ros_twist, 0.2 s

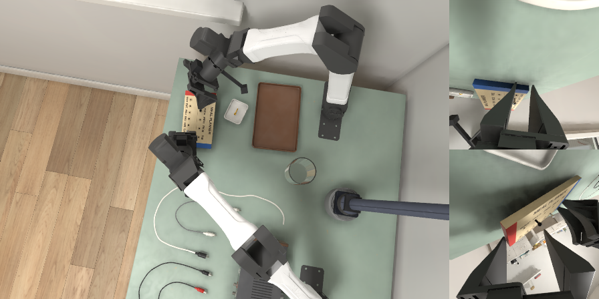R 492 -248 56, 56 51 -65, -35 86 37, 73. L 514 -80 15, 19 -59 -79, 98 19 9, 29. Camera 349 60 954, 4 -17 -98, -98 -18 -1

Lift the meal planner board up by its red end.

right_twist: {linear: {x: 0.014, y: 0.013, z: 0.031}, angular: {x: 0.28, y: 0.05, z: -0.61}}
right_gripper: {position: 0.072}
left_twist: {linear: {x: 0.004, y: 0.004, z: 0.000}, angular: {x: 0.00, y: 0.00, z: 0.00}}
left_gripper: {position: 0.029}
